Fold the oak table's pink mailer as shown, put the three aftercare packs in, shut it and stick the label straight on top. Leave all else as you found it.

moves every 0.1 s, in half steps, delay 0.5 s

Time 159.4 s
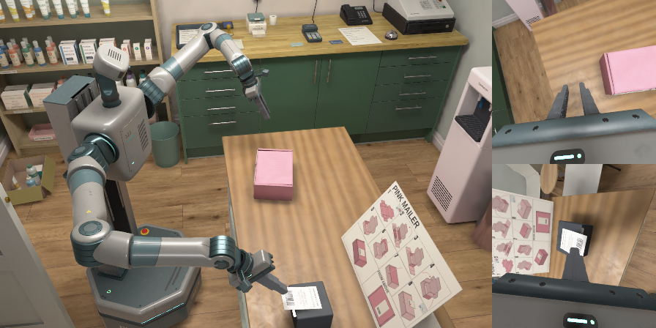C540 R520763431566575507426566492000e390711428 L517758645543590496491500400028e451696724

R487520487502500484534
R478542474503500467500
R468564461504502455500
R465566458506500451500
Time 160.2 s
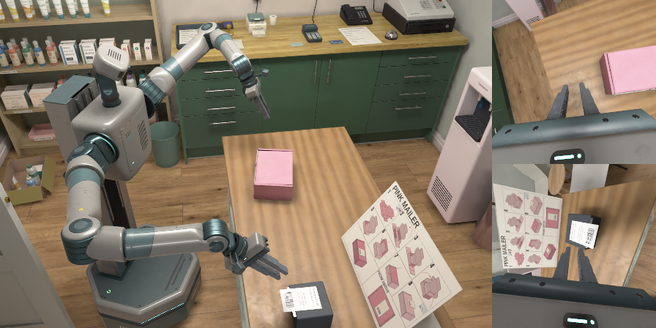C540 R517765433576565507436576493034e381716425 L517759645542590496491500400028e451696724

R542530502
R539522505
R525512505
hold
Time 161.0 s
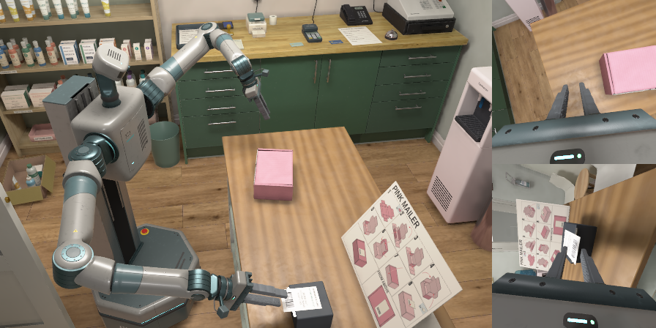C540 R521780427590542510458591496034e378731424 L517758645542590496491500400028e451696724

R499498503500500500466
hold
hold
hold
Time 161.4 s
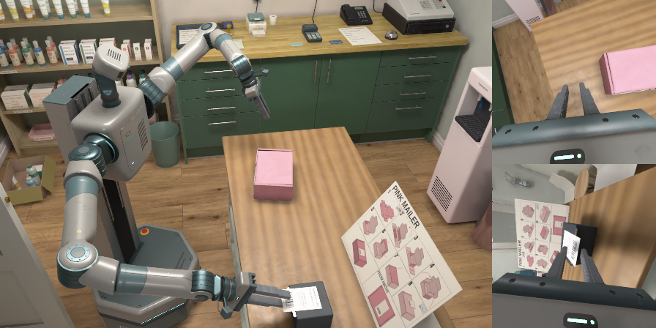C540 R522781427590542510458591496034e378731424 L517758645543590496491500400028e451696724

hold
hold
hold
hold
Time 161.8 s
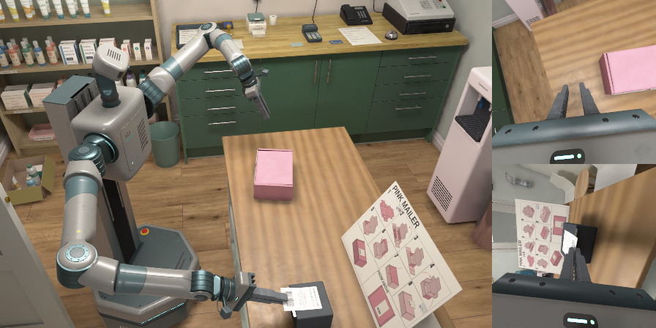C540 R522779427591540510460591496000e378731424 L517758645543590496491500400028e451696724

R499496503
R498478504499502506500
R493454504e498458501
R487426509
R483406525498502501500
R486398548498502501500
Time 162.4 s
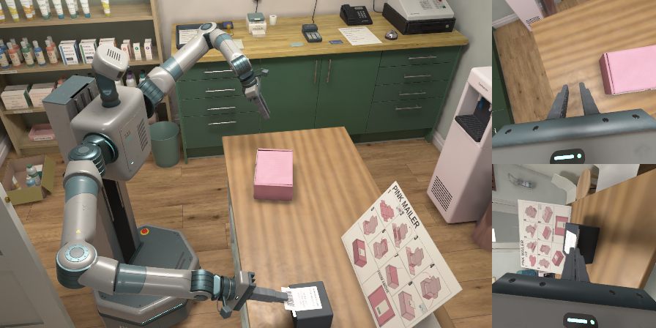C540 R522779427591540510460592496000e378731424 L517758645543590496491500400028e451696724

R489410579499504503500
R494432604
R497458624499506503500
R498476633
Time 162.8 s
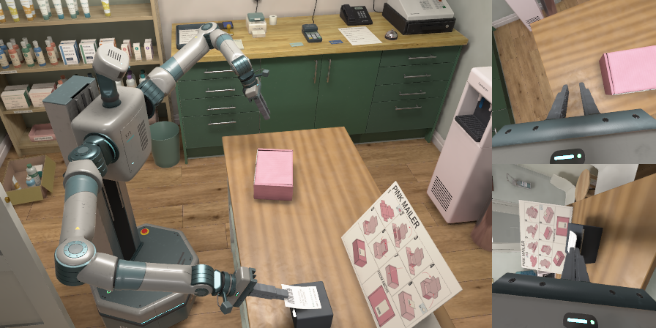C540 R521770429590542509458591496000e376724423 L517758645542590496491500400028e451696724

R499488637501506502500
R498494640e556510513
R498496643501504502500e566508517
R496496641500504500500e570504519
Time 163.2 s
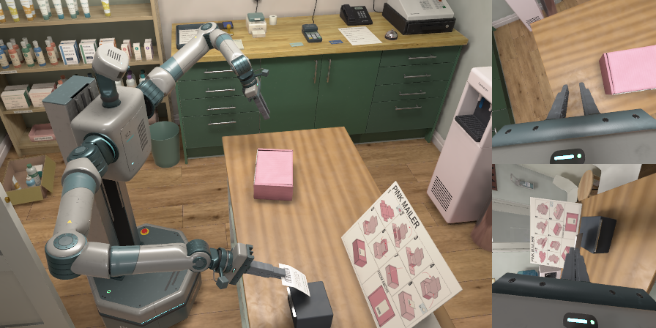C540 R520759440590544507457590496000e376720424 L517758645542590496491500400028e451696724

R496498641500504500500e581504526
R498498640500504500500e591498534
R496498641501504502500
R498498640499504503500
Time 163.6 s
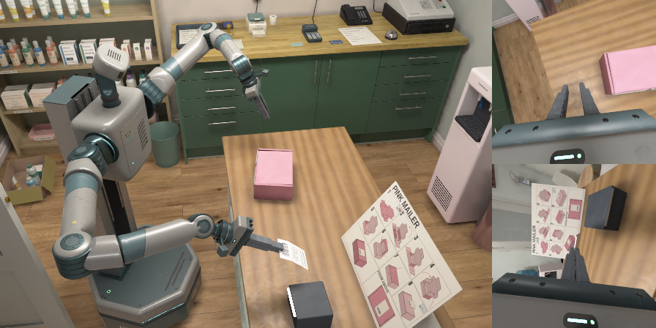C540 R520757462589545504455589497000e383722425 L517758645542590496491500400028e451696724

R495496639499504503500
R495498639499504503500
R495498639501504502500e616490575
R498498640501504502500
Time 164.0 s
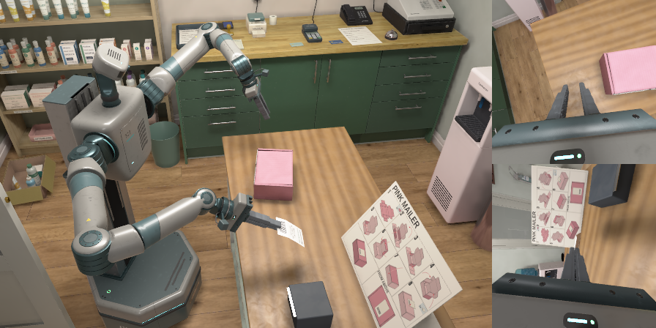C540 R519757485589545502455589498000e396722430 L517758645542590496491500400028e451696724

R496498641501504502500
R495498639499504503500
R495498639499506503500
R495498639e606490619
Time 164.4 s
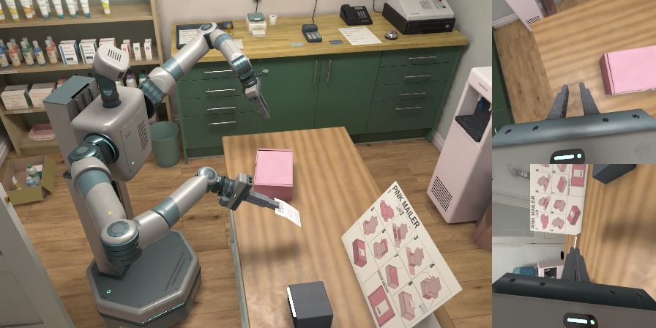C540 R519757508589547500453589499000e414721439 L517758645542590496491500400028e451696724

R497498638501506502500e600490628
R497498638e590490630
R494500638501504502500
R494500638499504503500
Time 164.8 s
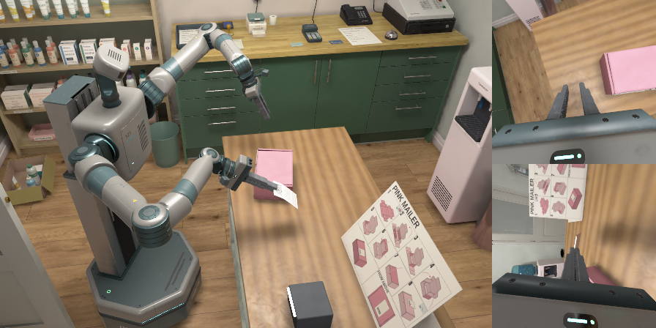C540 R519757533588548497452588501000e432720455 L517758645542590496491500400028e451696724

R494504638499504503500
R496510629499506503500
R496510593500504500500
hold
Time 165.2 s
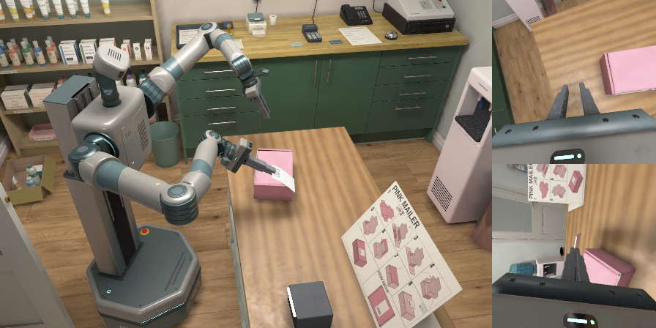C540 R519757553587549495451587502000e448718475 L517759645542590496491500400028e451696724

R495500515
hold
hold
hold
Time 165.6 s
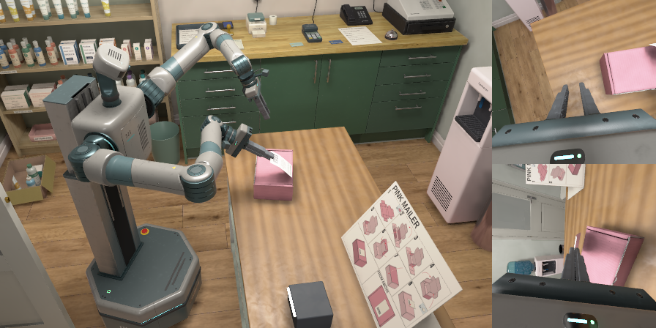C540 R519758575586550492450586504000e457719498 L517759645542590496491500400028e451696724

hold
hold
R498498497
hold
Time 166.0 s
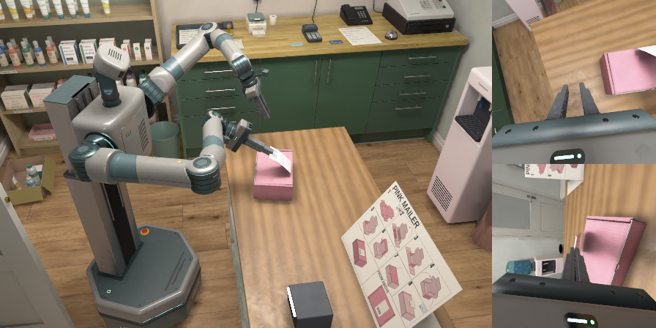C540 R518759579586550492450587504000e458719500 L517758645542590496491500400028e451696724

R498498497
hold
hold
R487522499 L502500477505520504500
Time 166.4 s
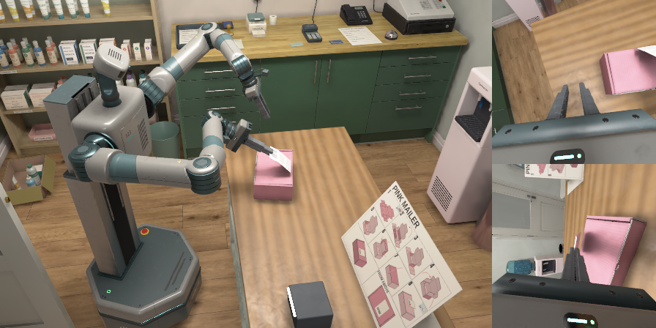C540 R518759579586550492450587504000e458719500 L517759645542590496491500400028e451696724

R477546501e502510503 L507504455510538508500
R468562502501498502500e502502506 L512508435514554510500
R465560501e503506508 L513508429515560512500
R469550501e503508508 L512508427515562512500
R472546501500500500500e504506509 L511508429513562513500
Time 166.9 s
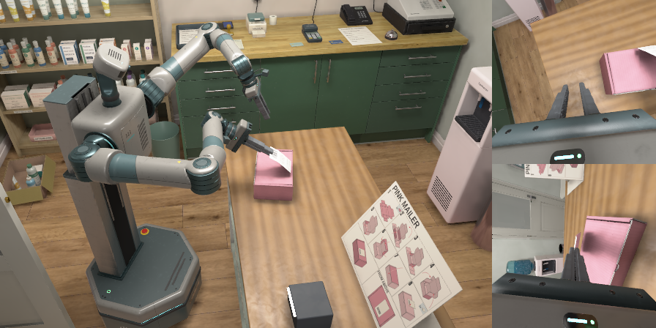C540 R518759579586550492450587504000e458719500 L517759645542590496491500400028e451696724

R479540501e504494517 L511508429513562513500
R484536501e503492512 L513508429513562513500
R488524500 L513508429515564512500
L512508427515562512500
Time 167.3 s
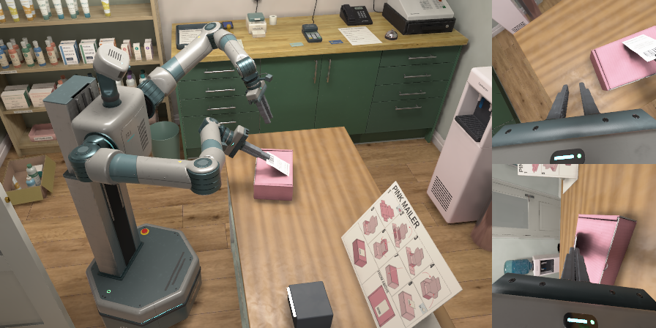C540 R514768579586550493450587504000e458721501 L519760636535593492463506407028e458692716

L512508427515562512500
L511508429515562512500e553496413
L511508429515562512500e551498410
L510508427515562512500e551502402
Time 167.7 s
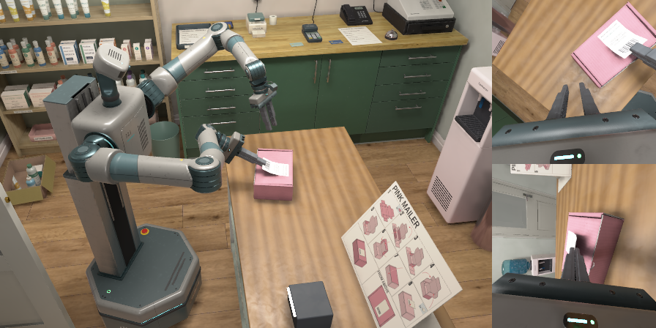C540 R511776580586550493450587504000e459720503 L522762623523597489429509430028e466690705

L511510421515562512500e549508396
L512514416514562510500e549514389
L509518401512558511500e548516376
L504524390511550510500
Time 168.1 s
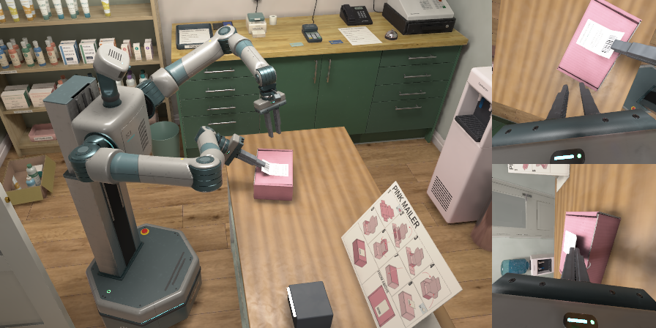C540 R511776580586550493450587504000e459720503 L524764612512599491409508459028e474689692

L498532380509534506500
L493536380
L491528413
L492514451499502498500
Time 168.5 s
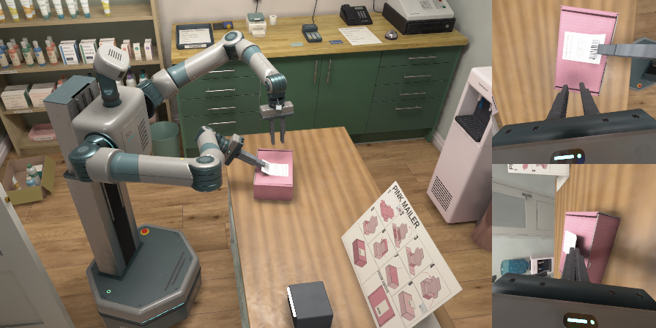C540 R511776580586550493450587504000e459720503 L527766599503600496400503493028e482690675

hold
hold
L499498498
hold
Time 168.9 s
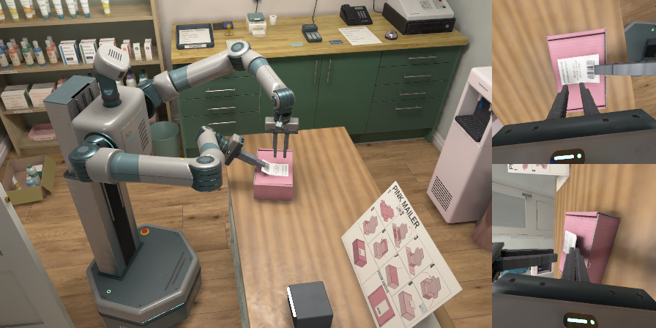C540 R511776580586550493450587504000e459720503 L527771582499600500400499508028e488694655

L499512496501500497500e502504492
L498536494500502493500e505512492
L497554492e507522493
L497558495500502493500e510528493
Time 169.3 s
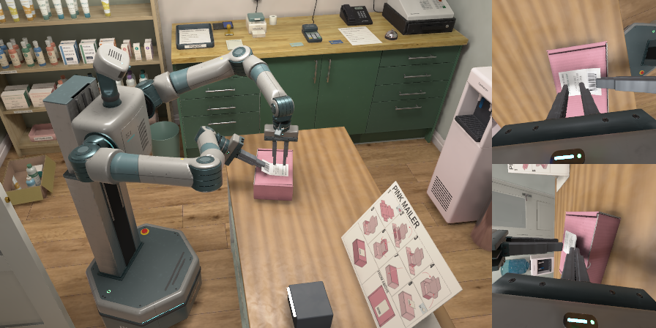C540 R511776580586550493450587504000e459720503 L526772578500600500400500508028e488694654

L498542497e508524495
L498524497499500498500e506516494
hold
hold
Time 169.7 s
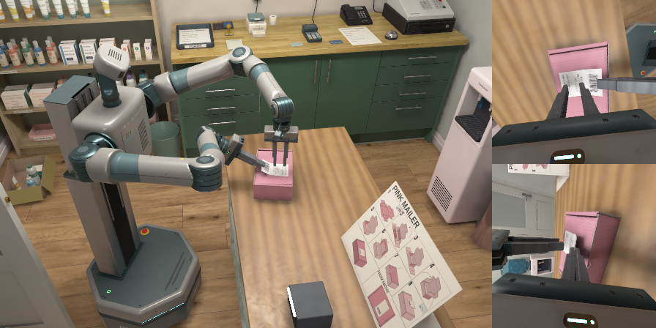C540 R511776580586550493450587504000e459720503 L527775578502600500400502509028e488695654

hold
R496490498501500497510 L497518499502500503500
R492486498501500497509 L496520498502500506500
R470478498e498476501 L496518498502500506500
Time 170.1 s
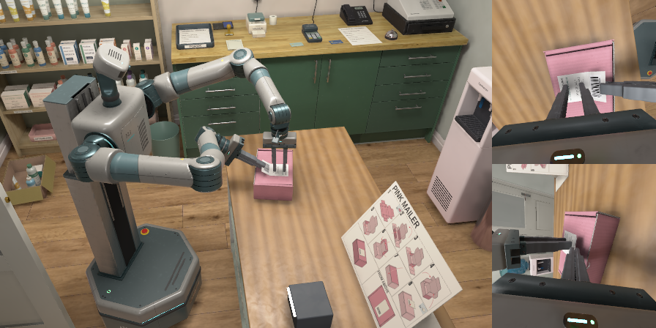C540 R511777579586551493450586504000e459720503 L527780577504600499400504509028e489697654

R447466492500500500500e494444506
R442452466e485428477
R453444432 L496514498500500500500
R467438405 L496498498501500497500
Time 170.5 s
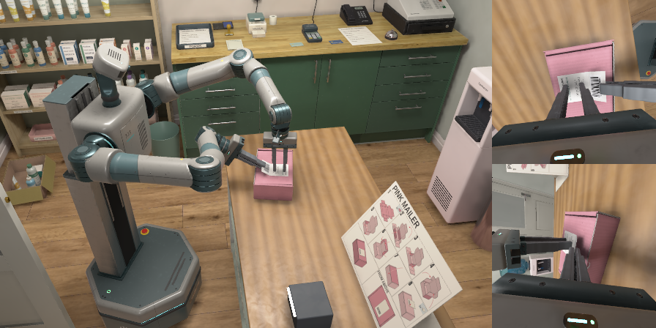C540 R511776579586550493450587504008e459720503 L527780577501600500400501509028e489697653

R472434392 L493480497500500493500
R474432388 L474468500
R474432395 L452464503
R480450425e449464419 L431478507e489474524
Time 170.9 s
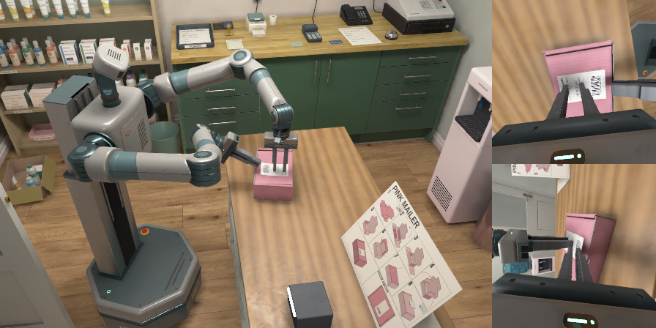C540 R503770576586550493450587504008e457711500 L527780577500600500400500509028e489698652

R486472461 L429502508e493484519
R496490486 L448528508
L472546504500500500500
L489540502499500498500
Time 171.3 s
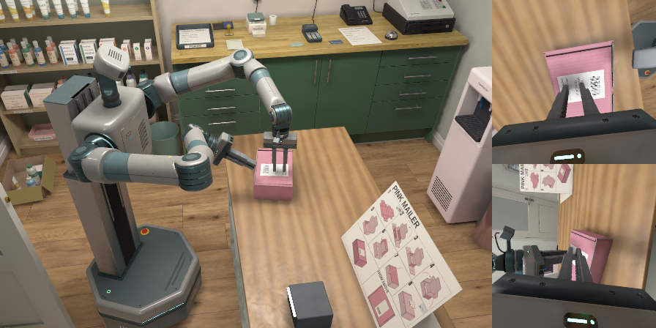C540 R500761560586550493450587504008e448703482 L525778577503600500400503509028e488695655

L496522501499500496500
L496514501499500496500
hold
hold
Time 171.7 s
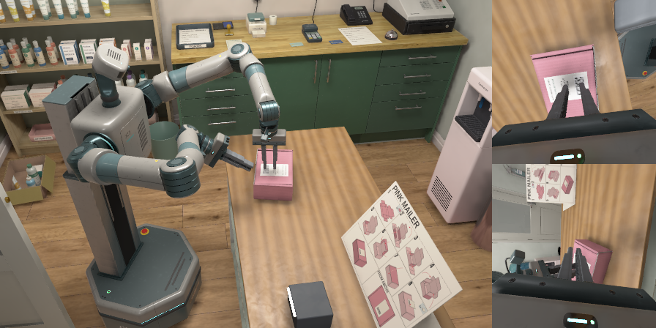C540 R498756553586550493450587504008e444700476 L515780578504600500401504509028e487693658

L496508501
L496478501502500506500
L496448501502500513500
L497442499
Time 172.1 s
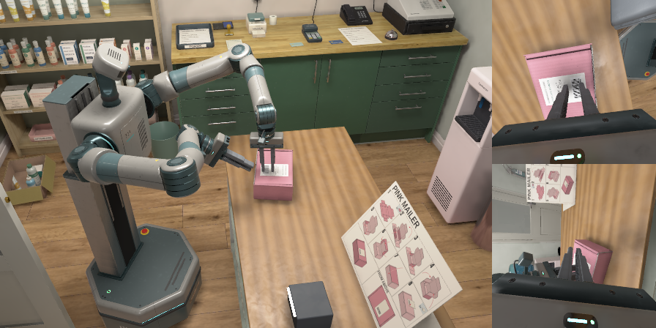C540 R498756553586550493450587504008e444700476 L515781578506600499401506509028e487694658

hold
hold
hold
hold
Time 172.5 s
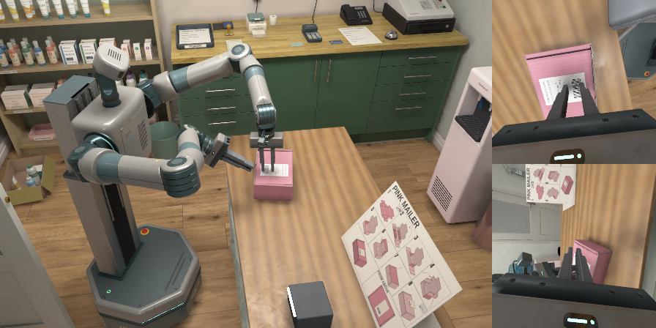C540 R498756553586550493450586504008e444700476 L515779578503600500400503509028e487693658

hold
R497498499500500500540 L493474533500500500540e490484525
R497498499500500500540 L486452566500500500540
R497498502500500500540 L483432595500500500537
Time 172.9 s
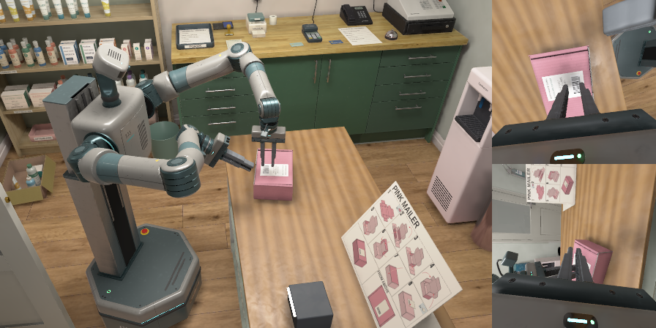C540 R498756553586550493450587504008e444699476 L515774578500600500400500509028e487692658

R497498502500500500522 L481428606
R497498502 L481428606e461474594
L482430600
L487450571
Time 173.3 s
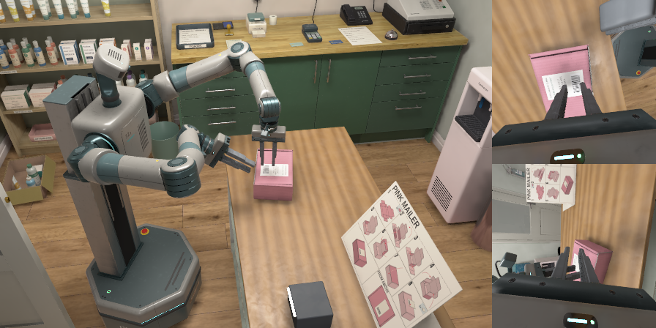C540 R498756552586550493450586504050e444699476 L514769584500600500400500509068e485690662

hold
L494490513
hold
hold
